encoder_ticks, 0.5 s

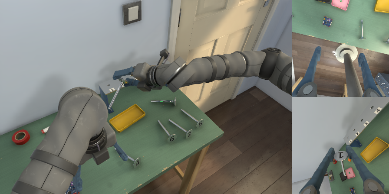R joints 70 38 -72 107 50 -85 -29, 705 -144 250, 84 6 -54, -43 -53 -73, 38. L joints 82 32 -75 101 131 -127 100, 519 124 216, 0 0 -100, -21 -98 0, 124. Camera 262 241 786, 44 -51 -74, -75 -66 1
2843,2483,1225,3267,2614,1077,1716,38,2985,2417,1192,3195,3535,602,3190,124

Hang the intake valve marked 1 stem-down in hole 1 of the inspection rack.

2915,2457,1072,3090,2286,1358,1286,29,2985,2417,1193,3195,3535,603,3190,124
